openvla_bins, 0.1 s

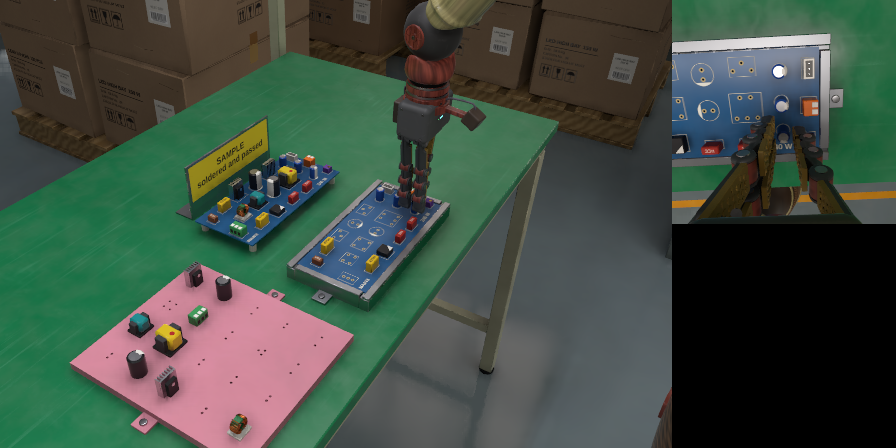R 133 -49 1074, -1 80 60, 54 -50 68, 18. Camera 659, 1 -80 -60

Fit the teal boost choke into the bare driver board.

127 125 124 128 128 128 35
